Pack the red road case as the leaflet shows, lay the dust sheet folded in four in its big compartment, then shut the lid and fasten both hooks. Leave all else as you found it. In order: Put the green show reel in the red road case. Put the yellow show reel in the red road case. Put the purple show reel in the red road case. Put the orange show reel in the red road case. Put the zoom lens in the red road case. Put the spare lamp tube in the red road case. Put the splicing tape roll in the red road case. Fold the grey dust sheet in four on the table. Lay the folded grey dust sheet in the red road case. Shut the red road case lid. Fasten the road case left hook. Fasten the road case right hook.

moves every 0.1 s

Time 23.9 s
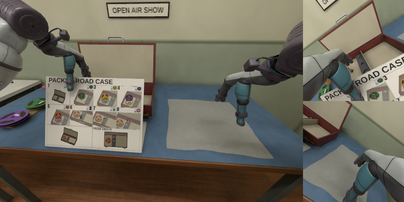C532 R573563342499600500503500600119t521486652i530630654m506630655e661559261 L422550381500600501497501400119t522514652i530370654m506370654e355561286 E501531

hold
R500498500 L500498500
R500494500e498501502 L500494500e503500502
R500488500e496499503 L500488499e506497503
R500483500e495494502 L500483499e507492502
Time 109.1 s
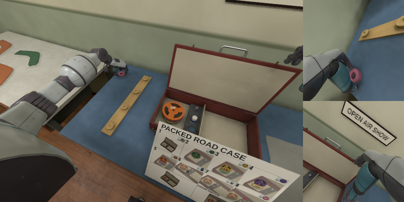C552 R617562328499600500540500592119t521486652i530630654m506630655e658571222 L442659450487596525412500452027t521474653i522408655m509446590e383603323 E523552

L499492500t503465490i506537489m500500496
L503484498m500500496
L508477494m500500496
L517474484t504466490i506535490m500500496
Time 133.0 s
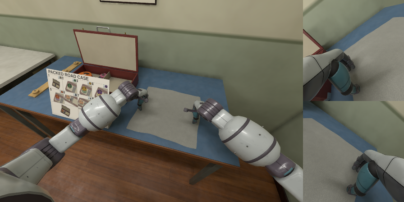C548 R572661365501600502531498595060t521518653i530598655m506598654e633617247 L487661393501600501468501405060t520482653i530402655m506402654e392629295 E515548

Rt501503500i500498500m500498500 Lt501498500i500502500m500502500
Rt501506500i500495500m500495500 L499506500t501495500i500506500m500505500
Ri500495500m500495500 L499504501
Ri500495500m500495500 Lt501495500i500506500m500505500
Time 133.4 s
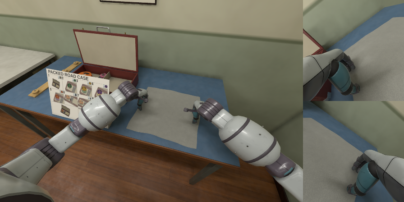C548 R572661365501600502531498595054t521520653i530594655m506594654e633617247 L487661393501600501468501405055t521481653i530406655m506406654e392629295 E515548

Rt500505500i500494500m500495500 Li500506500m500505500
Ri500494500m500495500 L500504501t501495500i500506500m500505500
Rt500505500i500494500m500495500 Li500506500m500505500
Rt501505500i500494500m500495500 Lt501495500i500507500m500505500
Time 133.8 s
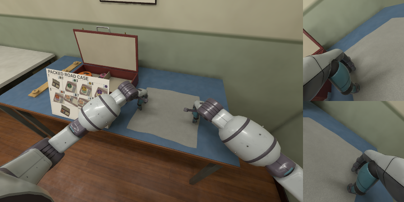C548 R572661365501600502531498595045t521523653i530587655m506588654e633617247 L487660393501600501468502405047t521479653i530413655m506412654e392629295 E515548

Rt501505500i500494500m500495500 Lt501495500i500507500m500505500
Rt501505500i500494500m500495500 Lt500494500i500507500m500505500
Rt500505500i500494500m500495500 Lt500494500i500507499m500505500
Rt500506500i500494500m500495500 Lt500494500i500507499m500505500
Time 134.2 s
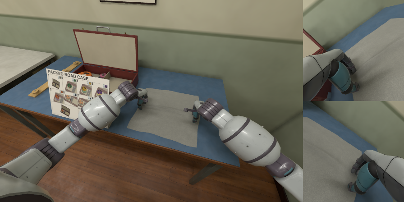C548 R572661365501600502531498595034t521527653i530580655m506582654e633617247 L487660393501600502468502405037t521476653i530421655m506418654e392629295 E515548

Rt500506500i500494500m500495500 Lt501493500i500507500m500505500
Rt500506500i500494500m500495500 Lt501493500m500505500
Rt501506500i500494500m500495500 Lt501493500i500505500m500505500
Rt501507500i500494500m500495500 Lt501492500i500506500m500505500
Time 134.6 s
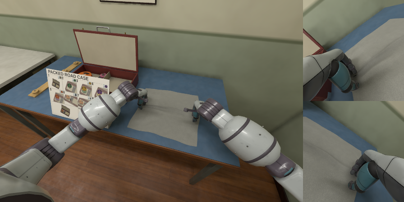C548 R572661365501600502531498595022t521532654i530573655m506576655e633617247 L487660393501600502468502405026t521472654i530428655m506424654e392629295 E515548

Rt501507500i500494500m500495500 Lt500492500i500506500m500505500
Rt500507500i500493500m500495500 Lt500492500i500506500m500505500
R500504501500500500500t500507500i500493500m500495500 Lt500492499i500507499m500505500
Rt500507500i500493499m500495500 Lt501491499i500507499m500505500
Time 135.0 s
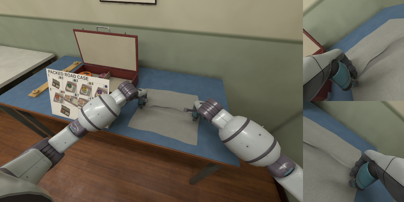C548 R572661365501600502531498595008t521539654i530566655m506570655e633617247 L487660393501600502468502405013t521465654i530435655m506430655e392629295 E515548

Rt500507500m500495500 Lt501492499m500505500
Rt500507500m500495500 Lt501493500m500505500
Rt500507500m500495500 Lt500494500m500505500
Rt500507500m500495500 Lt500494500m500505500
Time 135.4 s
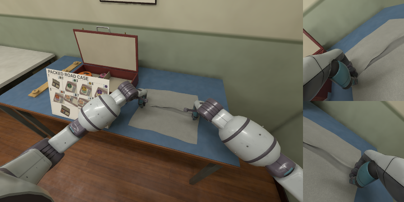C548 R572661365501600502531498595000t521546654i530562655m506564655e633617247 L487660393501600502468502405001t521459654i530439654m506436655e392629295 E515548

Rt500508499 L500505501500500500500t500492500
Ri500498499m500499499 Lt501496499m500501499
Rt502518494i499489496m500496497 L500505501t502483495i499509497m500506497
Rt504530488i499480492m501491495 Lt504470488i499518492m501511494
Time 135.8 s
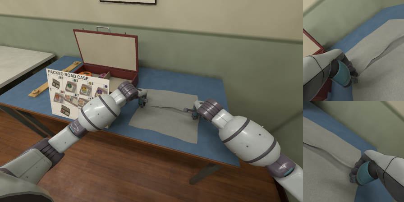C548 R572661365501600502531498595000t521550654i530563655m506561654e633617247 L487660393501600502468502405000t521456654i530439654m506437655e392629295 E515548

R501502500t505538481i498474487m501488493 L500503501t505461483i498524488m501515493
R500493501t506537482m501489494 L501495500
R498483502e503493506 L502486501
R497476503e503491510 L503479501t505466484
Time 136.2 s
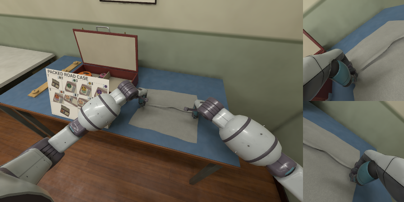C548 R571658365501600502531498595000t520552653i531562655m507559653e634616247 L488658392501600502468502405000t521451653i530443653m503441654e392629295 E515548

R497475503i497475488e502492509 L503477501
R497478502e501494509 L503479500
R497478502t501499500i499502500m499505501 L504479501
R499487501 L502488500
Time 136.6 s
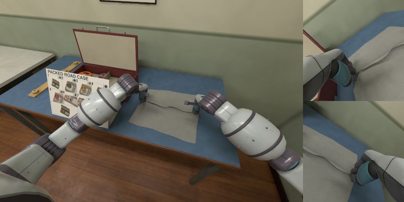C548 R570649366501600502531497595000t521552653i531562655m507560654e634613251 L489649393501600502468503405000t520451653i530442653m503441654e393627298 E515548

Rt501500500 L501496500
Rt502512496i499493497m500499499
Rt502515495i499491496m500496498 L500500500
Rt502510497i499493497m500498499
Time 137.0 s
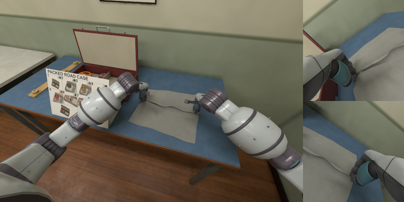C548 R570647366501600502531498595000t520552653i530565655m506563654e634613251 L489647393501600502468502405000t520451653i530442653m503441654e393626299 E515548

Rt502505499i500497499m500499500
Rt501501500i501499500m500501501
R500496500t501500499 L500496500
R500482500t501500499i500499499 L501483499
R501467500 L503468499
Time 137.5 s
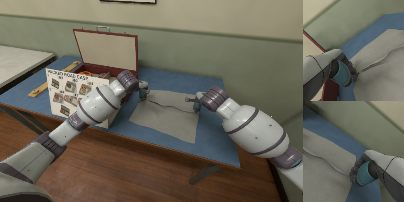C548 R570643366501600502531497595000t520551653i530565655m506564655e635612252 L490643392501600502468502405000t520451653i530442653m503441654e393626300 E515548

R502457499t501503499i500498499m500499499 L504457499e503486518
R502455498t501504499 L504454499
R503453499e506481514 L503452499
R503454498e506481515 L504454498
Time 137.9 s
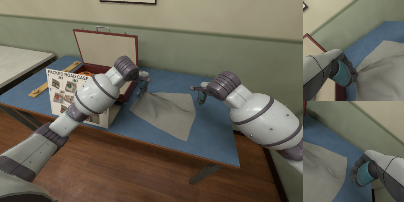C548 R571624365501600503531497595000t520552653i531565655m506564654e637606256 L491624392501600502468503405000t520451653i530442653m503441654e395621307 E515548

R505452498i499497499e506481514 L505453497
R507455494e507482510 L508455494
R513465486e512484498 L514464487
R520477479e517487484 L521476479
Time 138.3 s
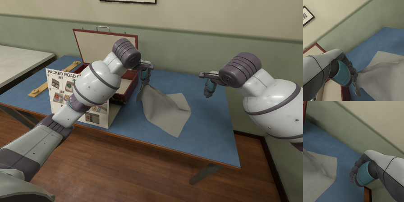C548 R575608361502600502531497595000t520551653i530565655m506564654e641599259 L495608388501600502468503405000t520451653i530442653m503441654e400615315 E515548

R525488474i500498499e521489473 L526488473
R527495472 L527494471
R527500471t501503499 L527500471
R525500472 L526500473
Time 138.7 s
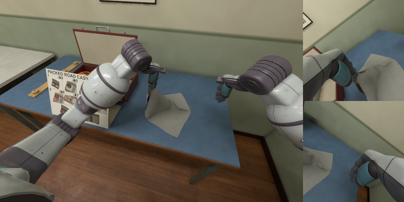C548 R586606350502600503531497595000t520552652i530565654m506564654e649595246 L506606376501600502468503405000t520451653i530442653m503441654e407617318 E515548

R523500475 L523500475
R518500480 L518500479
R510500489 L510500489
R503500496 L503501497
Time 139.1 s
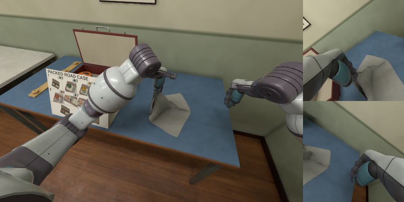C548 R592606343501600503531497595000t520552652i530565654m506564654e654591235 L512606370501600502468503405000t520451653i530442653m503441654e413620319 E515548

hold
hold
hold
Rt501502499 Lm504511493
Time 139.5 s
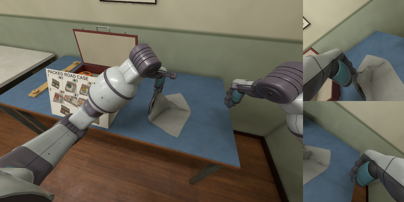C548 R592606343501600502531498595000t520552652i530565654m506564654e655591235 L512606370501600502468502405000t520451653i530442653m504440654e413620319 E515548

L501500499
R501501500 L501500499
Ri500498500
hold
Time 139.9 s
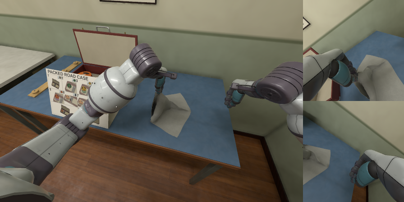C548 R592606343501600502531498595000t520551652i530565655m506563654e655591234 L512606369501600502468502405000t524452653i531441654m511438655e414620319 E515548

hold
hold
hold
hold
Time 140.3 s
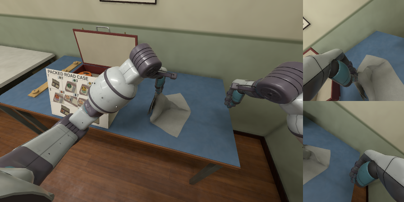C548 R592606343501600502531498595000t520551652i531565655m506563654e655591234 L512606369501600502468502405000t524452653i531441654m511438655e414620319 E515548

hold
hold
hold
hold
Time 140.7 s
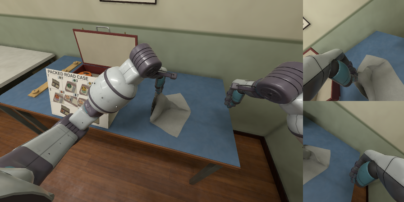C548 R592606343501600502531498595000t520551652i531565655m506563654e655591234 L512606369501600502468502405000t524452653i531441654m511438655e414620319 E515548

hold
hold
Rt501503500
hold
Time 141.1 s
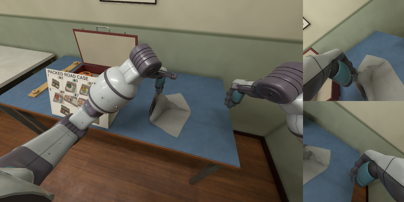C548 R592606343501600502531498595000t520551653i531565655m506563654e655591234 L512606369501600502468502405000t524452653i531441654m511438655e414620319 E515548

hold
Rt501503499
hold
hold
hold
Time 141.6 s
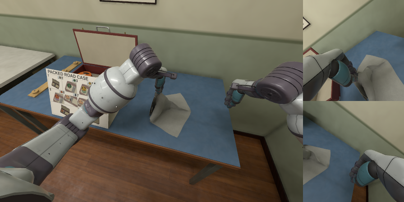C548 R592606343501600502531498595000t520551653i531565655m506563654e655591234 L512606369501600502468502405000t524452653i531441654m511438655e414620319 E515548

hold
hold
hold
R492507508
R484516516500499500500t501494501i500506501m500508502
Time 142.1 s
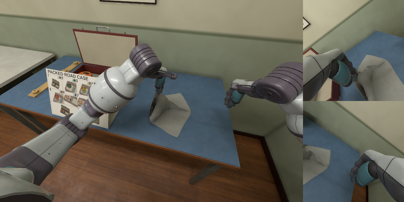C548 R591607344501600502531497595000t520551653i531565655m506563654e654592236 L512606369501600502468502405000t524452653i531441654m511438655e414620319 E515548

R479530521500498500500t500479502i501518502m500517502
R479538522500498500500t501472501i501528500m500530501e485520513
R478542522500498501500t500473500i499526499m500523500
R477539524501498500500t500484499i499516498m500516499
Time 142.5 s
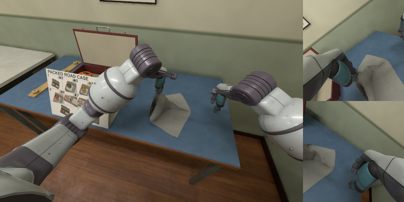C548 R583620353501600501529498596043t521526654i531590656m506590655e647600242 L512606369501600502468502405000t524452653i531441654m511438655e414620319 E515548

R474536527501497500500t500493499
R471533529m500503499
R470531531501498500500
R471531530501498500500e475517524
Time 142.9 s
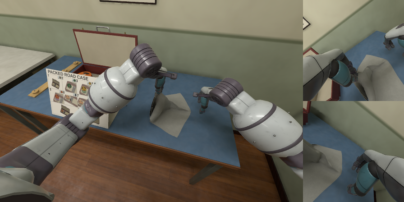C548 R572634364501600502526498597056t521520653i530597655m506596654e637609252 L512606369501600502468502405000t524452653i531441654m511438655e414620319 E515548

R472532529501497500500e476514522
R475533527
R480530521501498501500
R486526513
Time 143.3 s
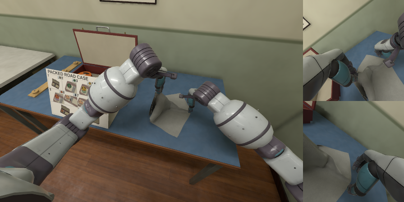C548 R562647375500600501523499597057t521519653i530597655m506596654e627615260 L512606369501600502468502405000t524452653i531441654m511438655e414620319 E515548

R494515507501499500500
R498506502
hold
hold
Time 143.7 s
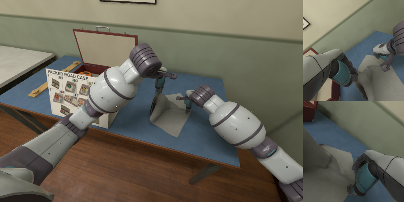C548 R560651377500600502522498598057t521519653i530597655m506596654e625617260 L512606369501600502468502405000t524452653i531441654m511438655e414620319 E515548

R500500500
hold
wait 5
R499509501
R498518501
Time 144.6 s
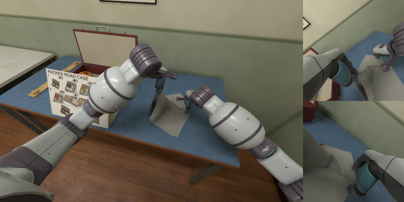C548 R560653377500600502522498598057t521519653i530597655m506596654e625617260 L512606369501600502468502405000t524452653i531441654m511438655e414620319 E515548

R497522500
R498518501
R499515500e499503497
R500514500e500502497
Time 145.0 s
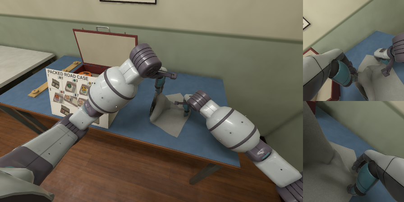C548 R559661377500600502522498598057t521519653i530597655m506596654e624620259 L512606369501600502468502405000t524452653i531441654m511438655e414620319 E515548

R500508500
hold
Rt501501500
hold
Rt501502500i500499500m500499500
R500504500t501505500i500495500m500496500
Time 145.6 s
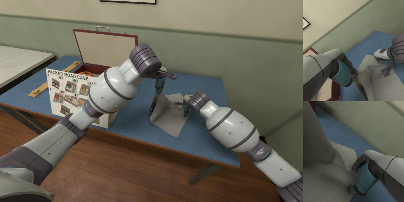C548 R559662377500600502522498598057t521519653i530597655m506596654e624620259 L512606369501600502468502405000t524452653i531441654m511438655e414620319 E515548

Rm500495500
Ri500495500m500495500
Ri500495500m500495500
Rt501505500i500495500m500495500
